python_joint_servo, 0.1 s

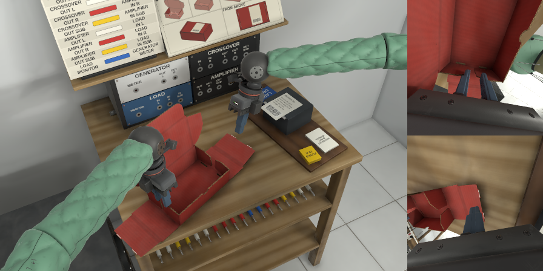R joints 91 56 -98 100 105 -70 38, 793 -284 74, -1 34 -94, 3 -94 -34, 0. L joints 97 30 -106 98 99 -79 -23, 771 47 68, -9 0 -100, -100 -3 9, 24. Torso joints 567. Base. Camera 211 362 968, 52 -45 -73, -70 -72 -6
right.servo_j([1.585, 0.973, -1.702, 1.737, 1.825, -1.224, 0.666])
right.gripper.move(0.000)
left.servo_j([1.698, 0.524, -1.845, 1.708, 1.734, -1.377, -0.394])
left.gripper.move(0.024)
torso.move(0.567)
base.move(0.000, 0.000, 0.000)

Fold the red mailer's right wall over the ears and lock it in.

right.servo_j([1.605, 0.948, -1.759, 1.742, 1.685, -1.289, 0.730])
left.servo_j([1.688, 0.523, -1.852, 1.707, 1.724, -1.367, -0.392])
left.gripper.move(0.026)
torso.move(0.566)
base.move(0.000, 0.000, -0.001)
